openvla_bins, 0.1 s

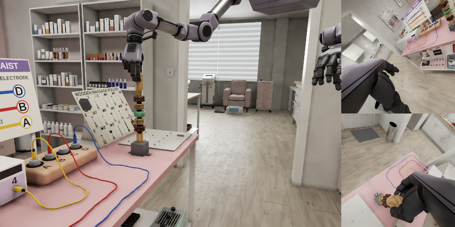R -135 -156 1039, 3 84 53, -10 53 -84, 28, tips 15 25 124, 22 67 125, 5 68 125, -12 42 56, -28 39 52. L 493 -92 765, -7 100 -6, 86 9 50, 96, tips 15 12 123, 26 -105 124, 5 -106 125, -16 -106 122, -40 -102 103. Base. Camera 1141, 1 -98 -18

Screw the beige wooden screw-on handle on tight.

128 127 128 128 170 135 34 128 128 128 128 128 128 128 128 128 128 128 128 128 128 128 128 128 128 128 128 128 255 128 128 128 128 128 128 128 128 128 128 128 128 128 128 128 128 128 128
